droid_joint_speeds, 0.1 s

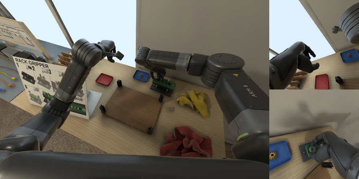R joints 80 13 -98 74 57 -104 135, 533 -121 99, 0 0 -100, 30 -95 1, 21, tips 15 27 124, 24 63 126, 6 63 125, -10 40 66, -21 39 59. L joints 39 23 -29 121 15 -88 33, 522 130 257, 35 -7 -93, -93 11 -36, 13, tips 15 -27 124, 15 -66 125, 6 -44 74, -10 -40 66, -21 -39 60. Torso joints 343. Base. Head 2 55. Camera 71 3 623, 56 2 -83, 4 -100 0

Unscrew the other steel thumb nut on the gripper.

[0.03, 0.09, -0.07, 0.21, -0.11, 0.16, -0.23, 0.97, 0.002, 0.019, -0.010, -0.002, -0.015, -0.001, 0.000, -0.010, -0.003, 0.000, 0.000, 0.000, 0.010, 0.000, -0.010, 0.00, 0.00, 0.00, 0.00, 0.00, 0.00, 0.00, 0.86, 0.000, 0.000, 0.000, 0.000, 0.000, 0.000, 0.000, 0.000, 0.000, 0.000, 0.000, 0.000, 0.000, 0.000, 0.000, 0.000, 0.000, 0.000, 0.00, 0.00, 0.00]
